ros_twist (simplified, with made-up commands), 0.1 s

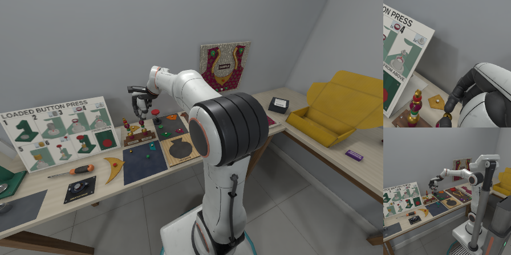R 659 117 167, -2 31 -95, 98 20 4, 3, tips 25 49 155, 26 81 157, 9 64 90, -14 61 80, -31 59 72. Base. Camera 16 118 595, 67 -34 -66, -45 -89 0

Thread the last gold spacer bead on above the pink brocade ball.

twist: {linear: {x: -0.002, y: 0.000, z: -0.034}, angular: {x: 0.00, y: 0.00, z: 0.00}}
gripper: {position: 0.000}
thumb: {thumb_x: 0.000, thumb_y: 0.000, thumb_z: 0.000}
index: {index_x: 0.000, index_y: 0.000, index_z: 0.000}
middle: {middle_x: 0.000, middle_y: 0.000, middle_z: 0.000}
ring: {ring_x: 0.000, ring_y: 0.000, ring_z: 0.000}
little: {little_x: 0.000, little_y: 0.000, little_z: 0.000}
cmd_vel: {linear: {x: 0.000, y: 0.000}, angular: {z: 0.00}}
